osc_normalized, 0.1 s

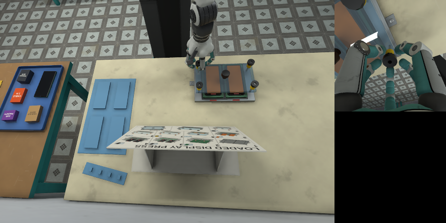R 418 170 83, 0 0 -100, -98 -18 0, 38, tips 0 -27 146, 26 -8 147, 16 22 147, -16 21 146, -26 -9 146. Base. Camera 930 109 739, -39 -10 -92, -3 99 -10

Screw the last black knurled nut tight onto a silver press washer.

[0.000, 0.004, 0.007, -0.001, 0.001, -0.006, 0.57, 0.000, 0.014, 0.000, -0.018, 0.003, 0.000, -0.009, -0.012, 0.000, 0.013, -0.013, 0.000, 0.011, 0.010, 0.000, 0.000, 0.000, 0.000]
